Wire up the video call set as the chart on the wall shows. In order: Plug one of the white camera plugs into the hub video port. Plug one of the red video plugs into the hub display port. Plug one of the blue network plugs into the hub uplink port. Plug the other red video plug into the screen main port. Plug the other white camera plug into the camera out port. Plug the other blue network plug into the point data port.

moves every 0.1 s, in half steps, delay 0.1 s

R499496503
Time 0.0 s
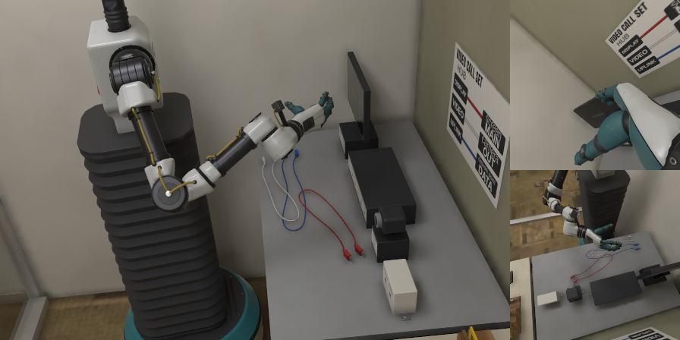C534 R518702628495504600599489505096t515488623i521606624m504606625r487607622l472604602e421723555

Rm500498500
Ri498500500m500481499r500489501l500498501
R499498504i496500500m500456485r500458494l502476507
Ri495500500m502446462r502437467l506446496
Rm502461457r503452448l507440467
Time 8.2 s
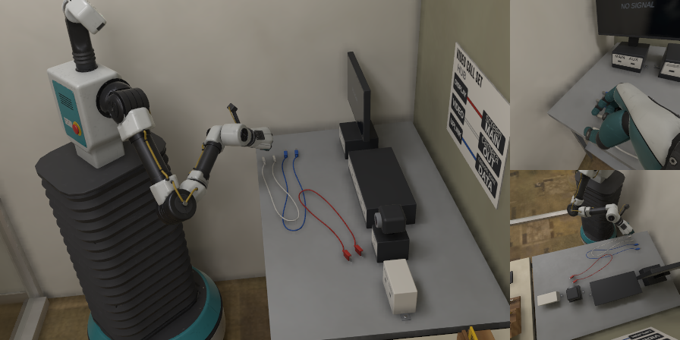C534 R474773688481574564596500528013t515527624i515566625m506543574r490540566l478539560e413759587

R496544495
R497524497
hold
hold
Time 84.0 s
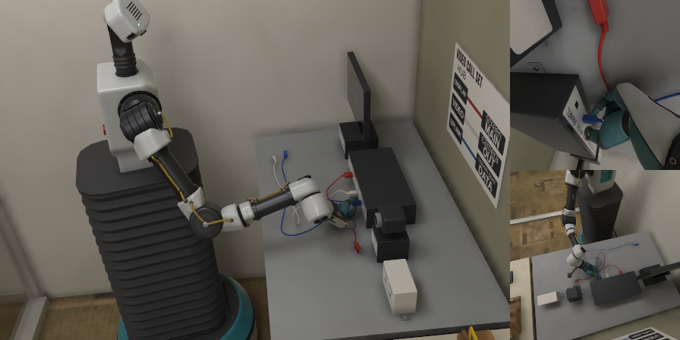C534 R549785606565502576491599506013t514528624i515567625m506544572r490541565l479539559e438761572

R474490477494500500500i499502501m500500502r500500501
R470480478489500499500
R466464479483500499500i500499500m500500501
R463452482475500499500i501497499
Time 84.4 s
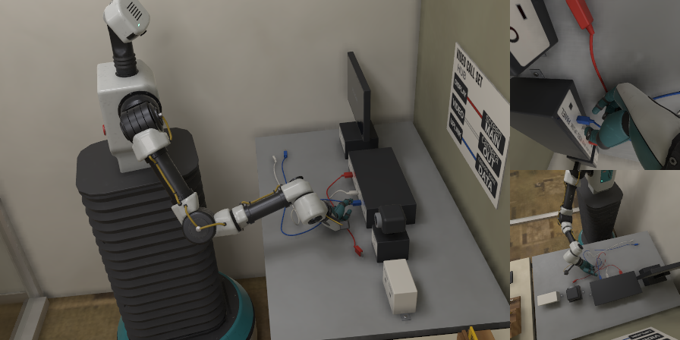C534 R544783600565506576491600500014t514527624i514570626m507544574r490540566l479539559e433760565

R462444487468500499500
R464442492468500497500i500498500
R470450497472500498500
R479464498480500498500i500499500
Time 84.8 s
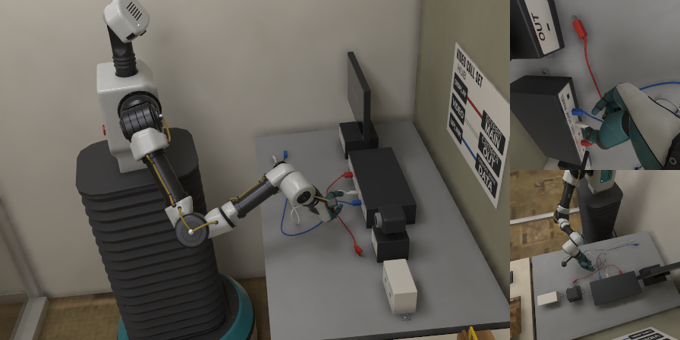C534 R536773597565522573492597478013t514527624i515567625m507544574r490540566l479539559e429759559

R489480499489500499500
Rt501500500
hold
hold
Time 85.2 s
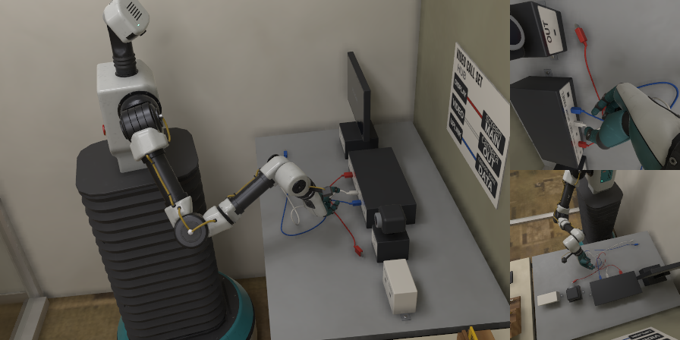C534 R534770597565527571492595471013t515527624i515566625m507544574r490540566l479539559e429758559

hold
hold
R499496504
hold
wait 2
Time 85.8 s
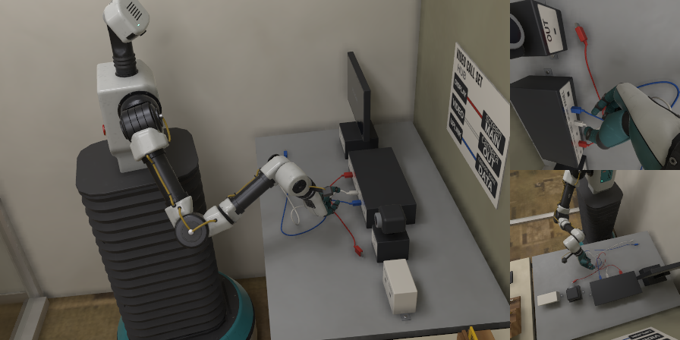C534 R534770597565527571492595471013t515527624i515566625m507544574r490540566l479539559e429759559

R497498499494494495500t500499500i500501500
R498500494486486490500
R499502490476478482500
R500504485470472476500
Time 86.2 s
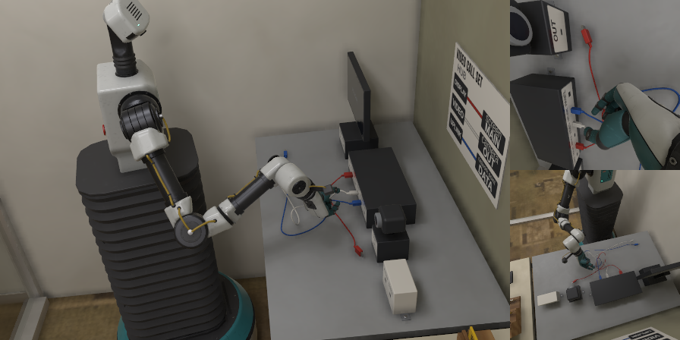C534 R534770596562528574499594465014t515527624i515567625m507544574r490540566l479539559e428758559

R500504485465466473500
R501502483460464473500
R501502483456462472500
R501504483454462474500
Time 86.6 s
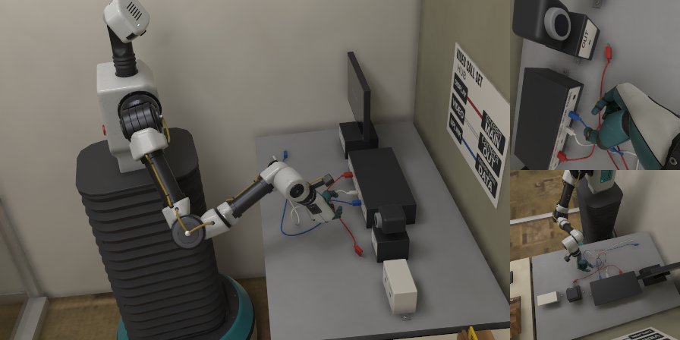C534 R534772593549538579528579445014t515527624i515567625m507544574r490540566l479539559e427758558

R502504485455462476500
R500504485453464477500
R500502485451464477500
R500502487452464481500
